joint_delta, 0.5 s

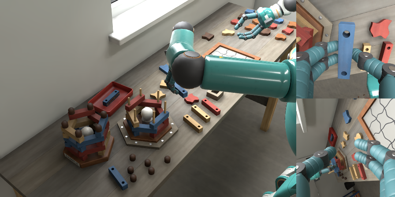R joints 94 88 -103 124 34 -5 -123, 489 -166 198, 56 66 -51, -33 -39 -86, 28, tips 0 -23 146, 12 22 147, -12 22 147. L joints 89 65 -81 100 -87 79 -48, 480 234 122, 1 1 -100, -20 -98 -1, 14, tips 0 15 144, 12 -15 146, -12 -16 146. Torso joints 477. Base. Camera -150 1027 924, 54 -54 -65, -71 -70 0

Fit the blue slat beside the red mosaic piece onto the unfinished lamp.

R506503497502502500499500t500500500i500500500m500500500 L518627513485559539239486t500477489i500520492m500520492 T499 B500500500
